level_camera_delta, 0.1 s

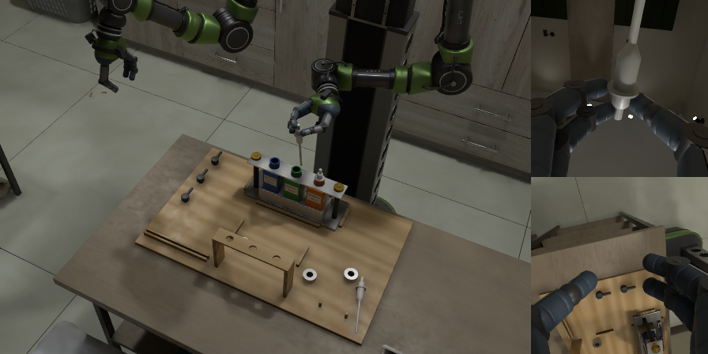R -378 976 1263, 7 99 12, 53 -14 83, 39, tips 0 -28 145, 12 28 147, -12 28 146. L 100 997 1101, -59 0 -81, 81 0 -59, 12, tips 0 16 146, 12 -17 147, -12 -10 148. Base. Camera 1298, 1 73 68, 100 -1 0

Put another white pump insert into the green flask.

R500500500500500500501t500500500i500500500m500500500 L492507495500500500488t500495499i500506498m500505498 B500500500
